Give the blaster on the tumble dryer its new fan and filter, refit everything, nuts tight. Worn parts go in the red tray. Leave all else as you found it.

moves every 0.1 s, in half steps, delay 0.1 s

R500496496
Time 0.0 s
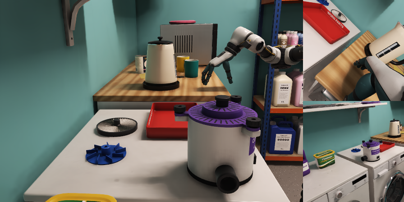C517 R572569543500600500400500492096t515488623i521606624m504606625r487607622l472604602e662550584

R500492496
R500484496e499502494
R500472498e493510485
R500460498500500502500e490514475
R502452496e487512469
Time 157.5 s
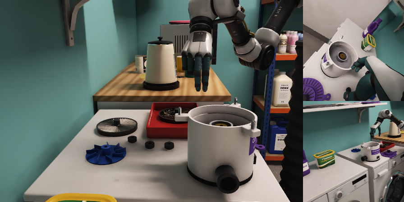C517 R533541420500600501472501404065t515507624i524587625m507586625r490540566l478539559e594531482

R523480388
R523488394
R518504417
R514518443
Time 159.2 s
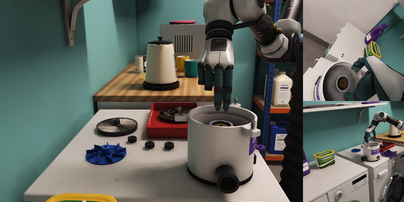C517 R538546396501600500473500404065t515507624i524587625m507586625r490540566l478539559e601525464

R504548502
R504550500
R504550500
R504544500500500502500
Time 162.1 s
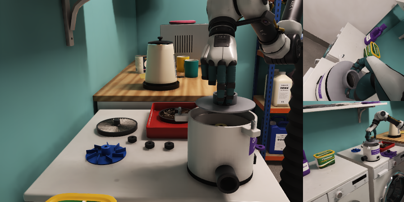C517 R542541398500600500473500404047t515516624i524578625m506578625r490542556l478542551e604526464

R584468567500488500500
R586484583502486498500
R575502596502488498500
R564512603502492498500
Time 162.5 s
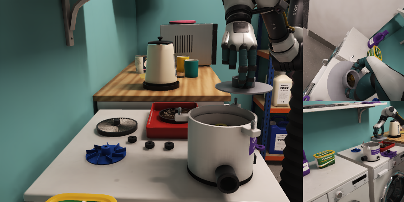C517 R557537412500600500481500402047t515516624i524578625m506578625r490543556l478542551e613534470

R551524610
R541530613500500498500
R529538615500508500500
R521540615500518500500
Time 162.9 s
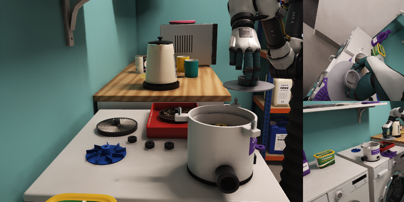C517 R565543433500600499480499402047t515516624i524578625m506578625r490543556l478542551e618544491

R513542608502528498500
R506542597502534498500
R499542586500540500500
R496540576500542500500
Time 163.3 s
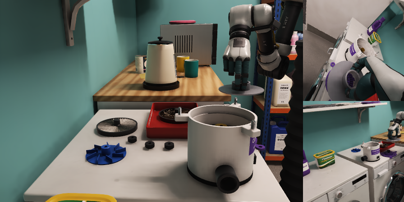C517 R566551453500600500460500408047t515516624i524578625m506578625r490543556l478542551e621547521

R493542576500540500500
R488550581502536500500
R481562587502526500500
R479572588502516500500
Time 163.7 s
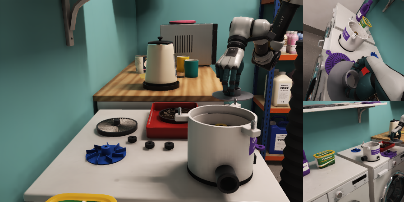C517 R564561469500600500439500421047t515516624i524578625m506578625r490543556l478542551e622538549

R478578580500506500500
R479580566
R484576545
R490568523
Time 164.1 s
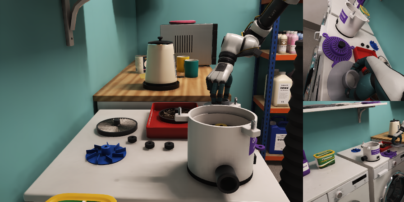C517 R560577483501600500437500422047t515516624i524578625m506578625r490543556l478542551e618522569

R497552506
R500538500
R500526498
hold
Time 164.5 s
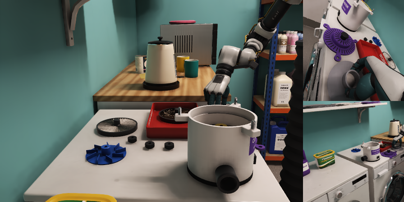C517 R559585484500600500437500422047t515516624i524578625m506578625r490543556l478542551e623527565

hold
Rt500521496
hold
hold
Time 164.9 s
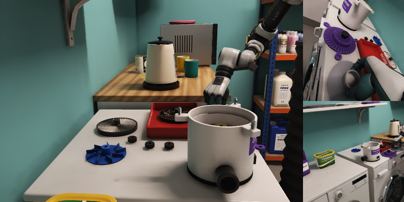C517 R559586484500600500437500422047t514516624i524578625m506578625r490543556l478542551e624527565

hold
R498498496
R499500494
hold
hold
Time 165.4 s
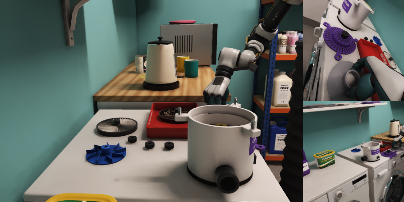C517 R559586484500600500437500422047t514516624i524578625m506578625r490543556l478542551e624528564

hold
Rt501511499i499495500m500494499
Rt500501500i500499500m500499500
Rt500498500i500502500m500502500
Rt500496500i500504500m500504500
Rt500492500i500509500m500509500r500499502l500499501
Rt501492500i500507500m500507500r500497503l500498504
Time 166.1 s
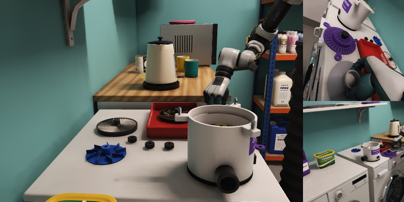C517 R559586484500600500437500422054t514512624i524581626m506581625r490542556l478542551e624528564

Rt501496500r500498506l500499503
Rr500499504l501499506
Rr500500503
R500492498r500500502
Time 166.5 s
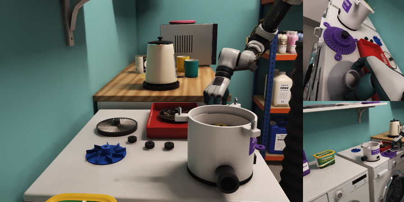C517 R559586484500600500437500422066t515507624i524587625m506587625r490540562l478540557e624528564

R500486498r500500502
R500474498r500500502l500500501
R500462496r500500502
R495448489t500512500i500488500m500488500r500500502
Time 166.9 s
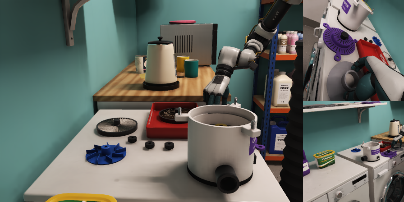C517 R559583484500600500437500422066t515507624i524587625m506587625r490540564l479539559e621525567

R486436477
R476428461t500505500i500494500m500493500
R465424446t501505499i500498499m500498499r500501500
R458422434t500502500i500498500m500498500
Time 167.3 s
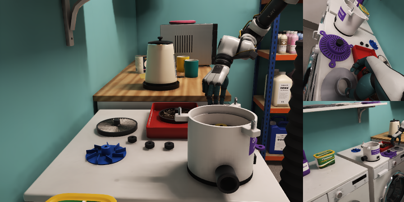C517 R556571479500600500437500422046t515516624i524577626m506577626r490540566l478539559e611523565

R455424427t500504500i500496500m500497500
R455428427t501511498i499492499m500492498r500500497l501500498
R453430427t500504500i500498500m500498500r500499500l501500500
R451430427t500497500i500502500m500502500r500500501l500500501
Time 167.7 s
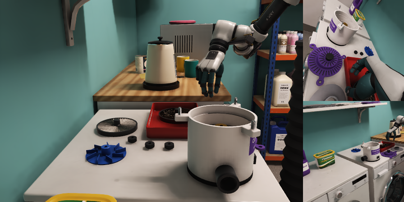C517 R547557467500600500437500422031t516525623i523571625m506571624r490540564l479539558e604534545

R451432429t499494501m500504501r500500502
R454436433
R460446442
R466456454
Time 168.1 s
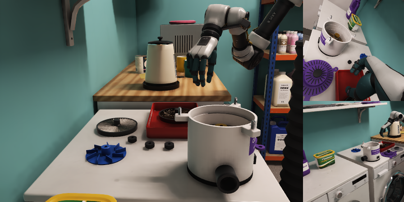C517 R538545454501600500437500422040t515520624i524574625m506574625r490540566l478539560e597538520

R475466467
R486478481
R495488489
hold
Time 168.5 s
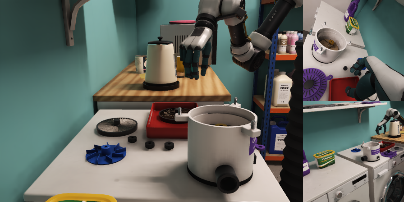C517 R533540448501600500437501422040t515520624i524574625m506574625r490540566l478539560e594537511

hold
R504496500
B500500501
B504499510
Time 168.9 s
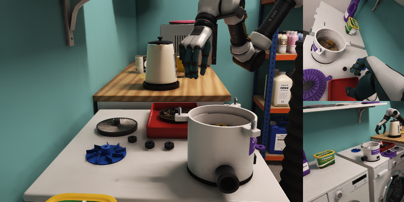C517 R533540448500600500437500422040t515520624i524574625m506574625r490540566l478539560e594537511

B509498526
B516498544
B521497557
B525497564
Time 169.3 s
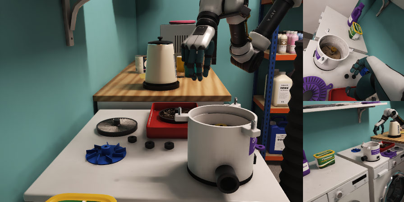C517 R533540430500600500446500416040t515520624i524574625m506574625r490540566l478539560e587537499

B525497567
B523497563
B518497551
B513498535
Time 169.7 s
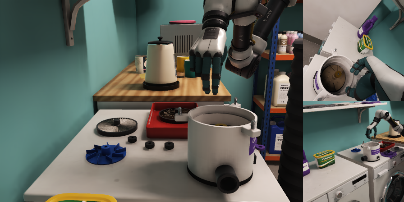C517 R536540399500600501462501408040t515520624i524574625m506574625r490540566l478539560e577537478

B506499517
hold
hold
hold
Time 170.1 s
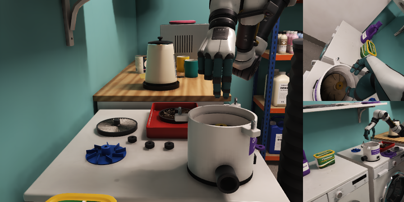C517 R538539395500600500465500406040t515520624i524574625m506574625r490540566l478539560e576537475

hold
hold
hold
hold
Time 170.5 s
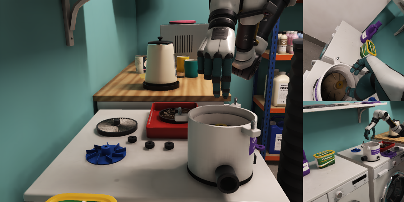C517 R537540395500600500464500407040t515520624i524574625m506574625r490540566l478539560e576537475

hold
hold
R504492500500506500500
R504486498500512500500
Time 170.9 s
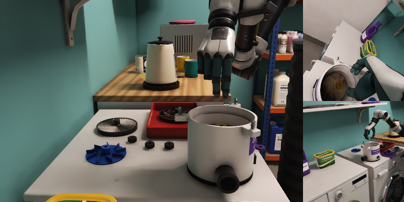C517 R538540395500600500464500407040t515520624i524574625m506574625r490540566l478539560e576537474

R507476493500520502500
R509472491500526502500
R511478491500528500500
R508492497500528500500
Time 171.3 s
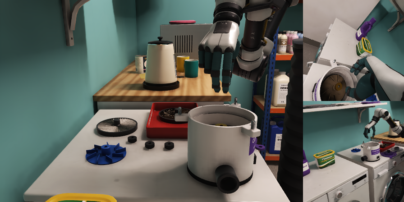C517 R539536394500600500450500414040t515520624i524574625m506574625r490540566l478539560e582538467

R503510506500526500500
R498526516500526500500
R496534516500522500500
R499536510500518500500
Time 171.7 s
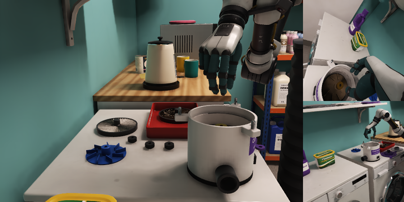C517 R538540396500600500436500423040t515520624i524574625m506574625r490540566l478539560e587541467

R502532502500512502500
R502526500500508502500
hold
R502504500500502500500
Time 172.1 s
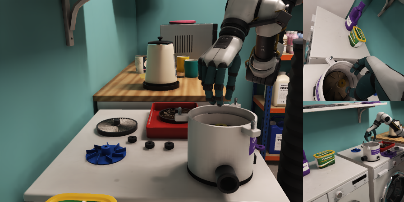C517 R538546396500600500431500427040t515520624i524574625m506574625r490540566l478539560e591542468

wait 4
R504496500
hold
R504496502
hold
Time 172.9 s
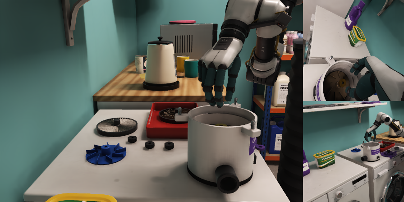C517 R538545396500600500431500428040t515520624i524574625m506574625r490540566l478539560e591542468

hold
hold
R502512496
R500528496
R502546496
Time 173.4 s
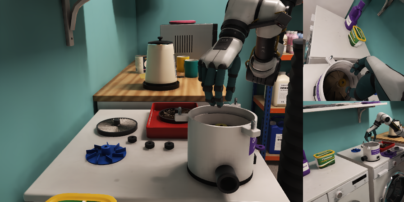C517 R538547396500600500431500428040t515520624i524574625m506574625r490540566l478539560e592543469

R502550498
R502550498
R502544500
R502534500
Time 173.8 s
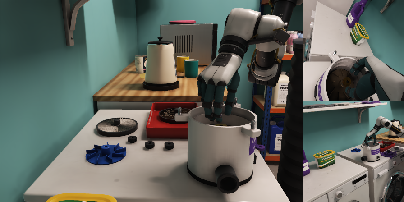C517 R538557396500600500431500428040t515520624i524574625m506575625r490540566l478539560e595544472

R504524500t500506500i500496500m500495500
R502512500
R502504500i500496500m500495500
Rt500504500i500496500m500495500
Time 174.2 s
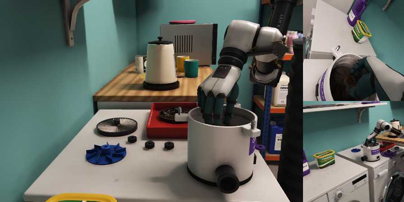C517 R538561396500600500431500428031t515524624i524571625m506570625r490540566l478539560e596545474

Rt500504500i500496500m500495500
Rt500504500i500496500m500495500
Rt500499500i500496500m500495500
Ri500496500m501500500
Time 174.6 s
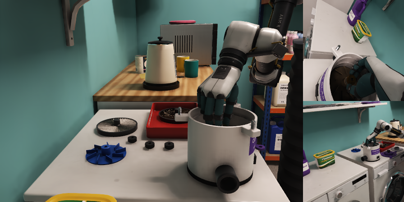C517 R538561396500600500431500428024t515527625i524565625m506565626r490540566l478539560e596545474

Ri500496500
Rt500507498i500498499m500496498r500500499l500500499
Rt501517496i499495498m499491497r500500497l500500497
Rt502520494i499493497m499490496l501500497
Rt502518495i499492498r500500497
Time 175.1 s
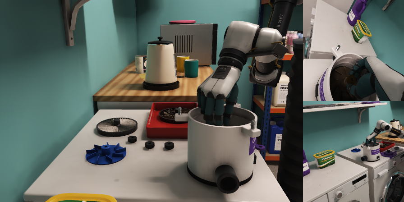C517 R538562396500600500431500428021t515528624i524564625m506564625r490540563l479539557e596545474

Rr500500497l501501498
R502496500500494500500t502518495r500500497l501500498
R504496500500484500500m500490496r500500497l500500498
R504496500500470500500t502519494i498492497r500500497l500500498
R502496500500456500500t501520494i498491497l500500498
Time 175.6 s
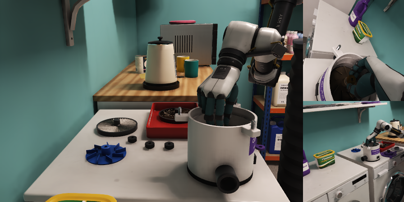C517 R538562396500600500436500423020t515528624i524564625m506564625r490540560l479540555e593545476

R502496500500442500500r500501497l500501498
R502496500500424500500l500501498
R502496498500408500500t501521493i499490497m499489496
R502496500500392500500t501522493r499501499l500501499
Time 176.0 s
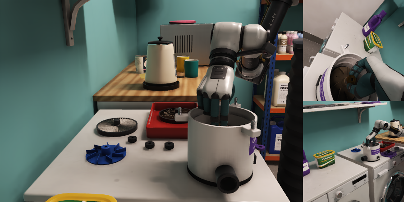C517 R538562396500600500472500404020t515528624i523564625m507564625r490541557l479541552e580540483

R502496500500384500500t502525491i498489496m499488495
R502496500500378500500r500502499
R502496498500382498500t501524492
R502496498500392498500i499488496
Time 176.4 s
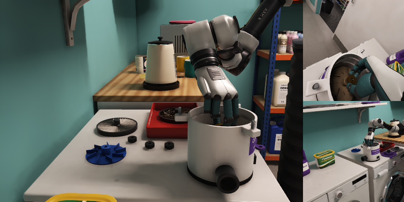C517 R538562396499600500547501412020t516529624i523564625m505563625r490542556l478542551e567531477

R504496498500416498500t500513496i499493498m500493497
R504496498500452500500t500501500i500499500m500499500r500499500
R504496500500496500500t500498500i500502500m500502500
R502496500500542500500t499497500i500504500m500505500
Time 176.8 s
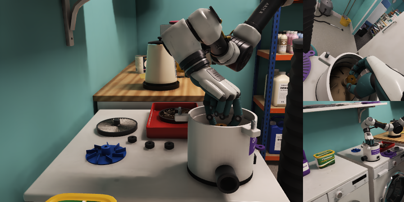C517 R538562395500600500582500443022t517527625i523564625m505563625r490542556l478542551e565528467

R502498502500578500500t499494499i500508500m500510500r500499502l500499501
R504498502500604500500t499494499i500507500m500508500r500497503
R504498502500618500500t499496500r500499506l501498505
R504496500500620500500m501501500
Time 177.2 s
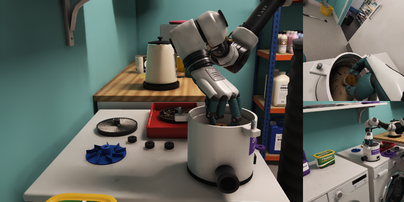C517 R538562396500600500542500409037t516521624i524572625m506573625r491540558l478541552e569533481

R504496498500620500500r500499503l500499503
R504496496500618502500t500501500r500500502l500500502
R502498498500616502500r500500502
R502500498500616502500r500500502l500500502
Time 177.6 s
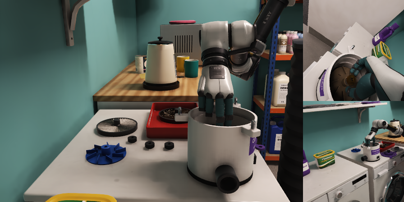C517 R538561396500600500465500406038t515520624i524573625m506573625r491540563l478539557e587543480

R502500500502614500500r500500502
R504498500502618500500l500500502
R502498500502622500500t500504500i500497500m500496500
R504498498502626500500m500495500
